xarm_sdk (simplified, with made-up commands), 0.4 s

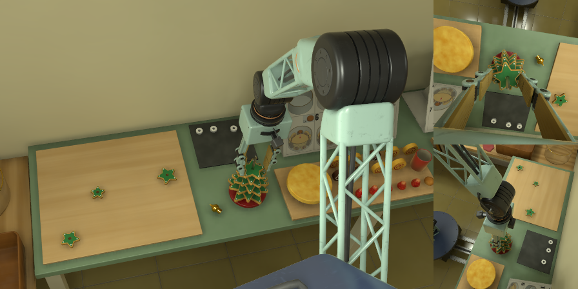R 717 -47 149, 0 0 -100, -1 100 0, 67. Base. Camera -92 374 1424, 57 -21 -80, -24 -97 8
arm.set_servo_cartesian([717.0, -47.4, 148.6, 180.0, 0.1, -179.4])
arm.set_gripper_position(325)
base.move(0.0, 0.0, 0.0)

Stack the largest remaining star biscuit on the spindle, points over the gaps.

arm.set_servo_cartesian([716.8, -47.3, 148.4, 180.0, 0.0, -179.4])
arm.set_gripper_position(374)
base.move(-0.1, 0.0, 0.0)
